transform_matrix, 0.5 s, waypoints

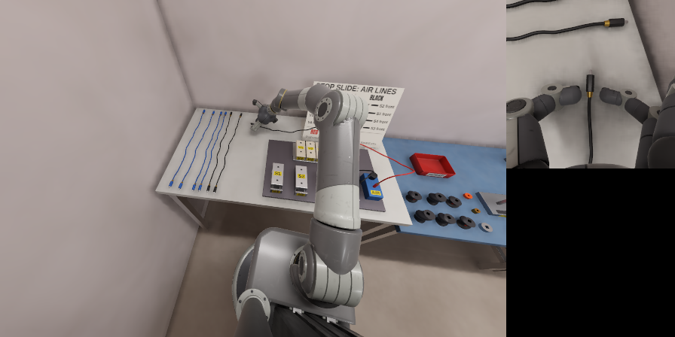R 774 331 839, 22 54 -81, 97 -24 10, 23, tips 0 -24 157, 30 118 163, 0 22 160, -30 122 159. Base. Head 13 57. Camera 7 172 1547, 53 12 -84, 22 -98 0
matrix: 0.139 0.966 0.219 0.774 0.804 -0.239 0.544 0.331 0.578 0.100 -0.810 0.839; gripper: 0.023; thumb: 0.000 -0.024 0.157; index: 0.030 0.118 0.163; middle: 0.000 0.022 0.160; ring: -0.030 0.122 0.159
base: 0.000 0.000 0.000
head: 0.220 0.997

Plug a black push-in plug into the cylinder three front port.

matrix: 0.139 0.971 0.196 0.778 0.808 -0.226 0.545 0.332 0.573 0.082 -0.815 0.828; gripper: 0.012; thumb: 0.000 -0.019 0.157; index: 0.030 0.126 0.156; middle: 0.000 0.015 0.160; ring: -0.030 0.125 0.156
